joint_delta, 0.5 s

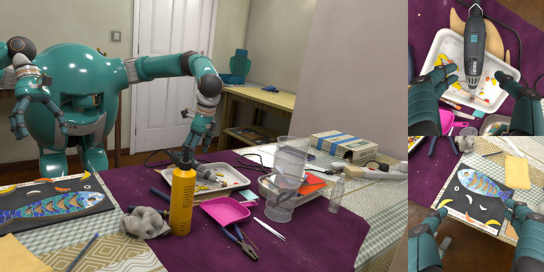R joints 90 73 -32 132 73 -97 134, 507 -182 168, 53 11 -84, 45 -87 17, 104, tips 0 -62 146, 12 59 147, -12 59 147. L joints 130 53 -104 57 -63 92 138, 629 241 92, -17 4 -98, -35 93 10, 68, tips 0 43 145, 12 -42 147, -12 -42 147. Torso joints 336. Base. Camera 1338 -272 450, -76 57 -32, 57 82 11

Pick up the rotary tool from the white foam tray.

R535500466467551491146467t500513500i500477491m500477491 L474489491524483470519501t500500500i500500500m500500500 B500500500
